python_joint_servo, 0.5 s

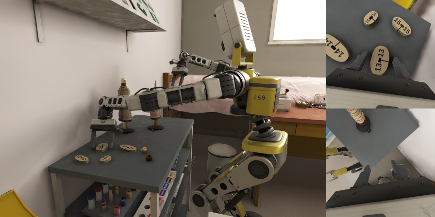R joints 101 40 -81 78 -72 92 -38, 521 -167 239, 6 33 -94, 98 -17 0, 60. L joints 75 41 -81 45 -123 102 129, 500 493 17, -32 44 -84, 81 58 0, 72. Torso joints 284. Base. Camera -234 1014 391, 58 -78 -23, -81 -59 0
right.servo_j([1.768, 0.696, -1.421, 1.369, -1.253, 1.601, -0.661])
right.gripper.move(0.060)
left.servo_j([1.307, 0.713, -1.414, 0.790, -2.142, 1.789, 2.247])
left.gripper.move(0.072)
torso.move(0.284)
base.move(0.000, 0.000, 0.000)

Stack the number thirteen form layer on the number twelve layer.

right.servo_j([1.768, 0.698, -1.420, 1.371, -1.253, 1.601, -0.660])
left.servo_j([1.338, 0.752, -1.413, 0.880, -2.142, 1.831, 2.240])
left.gripper.move(0.047)
